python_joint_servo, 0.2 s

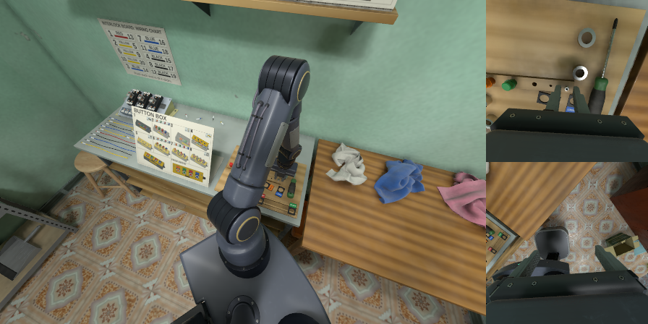R joints 3 2 15 97 -20 86 14, 376 -240 1176, 0 0 -100, 0 -100 0, 110. L joints 11 38 -18 117 -22 19 36, 368 334 825, 0 0 -100, 64 -77 0, 23. Torso joints 555. Base. Head 60 55. Camera 9 62 1557, 29 49 -82, 86 -50 0
right.servo_j([0.048, 0.036, 0.258, 1.691, -0.352, 1.495, 0.252])
right.gripper.move(0.110)
left.servo_j([0.184, 0.661, -0.315, 2.045, -0.380, 0.337, 0.626])
left.gripper.move(0.023)
torso.move(0.555)
base.move(0.000, 0.000, 0.000)
head.move(1.043, 0.964)

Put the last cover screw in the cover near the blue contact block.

right.servo_j([0.048, 0.036, 0.258, 1.692, -0.352, 1.495, 0.252])
left.servo_j([0.193, 0.701, -0.319, 2.040, -0.381, 0.300, 0.629])
